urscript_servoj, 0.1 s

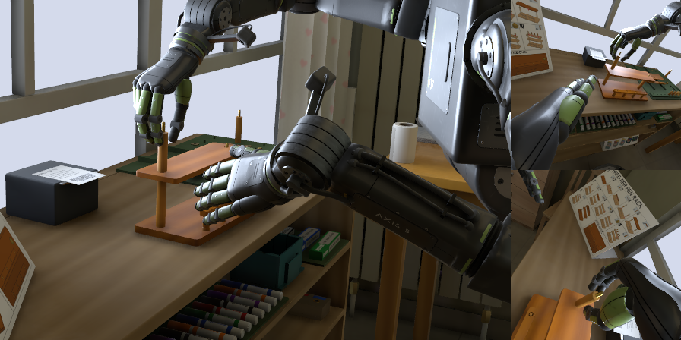R joints 100 39 -104 99 91 -42 9, 520 -63 170, 3 4 -100, 60 80 5, 24, tips 15 27 125, 24 67 126, 6 67 125, -10 40 65, -22 40 59. L joints -5 52 11 121 103 -71 21, 336 202 158, -35 -74 -57, -93 37 7, 30, tips 56 -104 74, 27 -144 97, 4 -154 102, -18 -145 97, -40 -123 85. Torso joints 384. Base. Camera 372 1247 469, 0 -97 -26, -100 -1 6
servoj([1.7481, 0.6744, -1.8179, 1.7308, 1.5905, -0.7275, 0.1501]) # right
rq_move(190) # right
set_thumb([0.015, 0.027, 0.125]) # right
set_index([0.024, 0.067, 0.126]) # right
set_middle([0.006, 0.067, 0.125]) # right
set_ring([-0.010, 0.040, 0.065]) # right
set_little([-0.022, 0.040, 0.059]) # right
servoj([-0.0922, 0.9031, 0.1865, 2.1195, 1.8010, -1.2474, 0.3605]) # left
rq_move(175) # left
set_thumb([0.056, -0.104, 0.074]) # left
set_index([0.027, -0.144, 0.097]) # left
set_middle([0.004, -0.154, 0.102]) # left
set_ring([-0.018, -0.145, 0.097]) # left
set_little([-0.040, -0.123, 0.085]) # left
set_torso([0.384])
set_base([0.000, 0.000, 0.0000])

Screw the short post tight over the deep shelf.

servoj([1.6061, 0.6574, -1.6274, 1.5806, 1.8534, -0.8803, -0.4051]) # right
set_little([-0.022, 0.039, 0.060]) # right
servoj([-0.0913, 0.9036, 0.1864, 2.1198, 1.8014, -1.2479, 0.3611]) # left
rq_move(176) # left
set_thumb([0.056, -0.104, 0.075]) # left
set_index([0.027, -0.143, 0.097]) # left
set_ring([-0.017, -0.145, 0.097]) # left
set_little([-0.040, -0.124, 0.084]) # left
